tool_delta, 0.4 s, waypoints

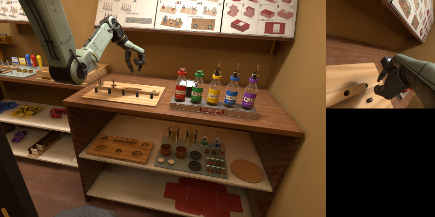R -142 274 1032, 5 100 3, 86 -6 51, 9, tips 19 36 149, 21 76 150, 8 52 90, -13 48 80. Base. Camera 439, 2 45 89, 100 -4 0

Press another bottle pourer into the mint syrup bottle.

R573441526500500505499t500500499i500500500m500500500r500500500 B500500500
